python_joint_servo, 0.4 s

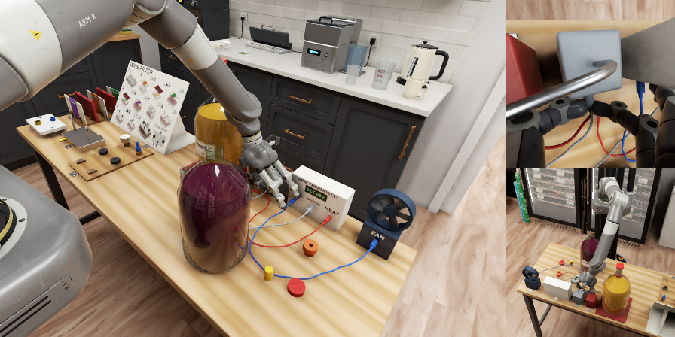R joints -19 68 -24 79 -6 38 105, 708 -55 44, 8 -34 -94, -31 -90 30, 4, tips 0 -16 158, 30 95 176, 0 11 160, -30 94 176. Torso joints 868. Base. Camera 53 -359 610, 72 40 -56, 52 -85 6
arm.servo_j([-0.340, 1.195, -0.423, 1.384, -0.111, 0.669, 1.829])
arm.gripper.move(0.004)
arm.move_thumb(0.000, -0.016, 0.158)
arm.move_index(0.030, 0.095, 0.176)
arm.move_middle(0.000, 0.011, 0.160)
arm.move_ring(-0.030, 0.094, 0.176)
torso.move(0.868)
base.move(0.000, 0.000, 0.000)

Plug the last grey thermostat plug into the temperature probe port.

arm.servo_j([-0.351, 1.178, -0.428, 1.416, -0.105, 0.643, 1.838])
arm.gripper.move(0.000)
arm.move_thumb(0.000, 0.000, 0.148)
arm.move_middle(0.000, -0.015, 0.142)
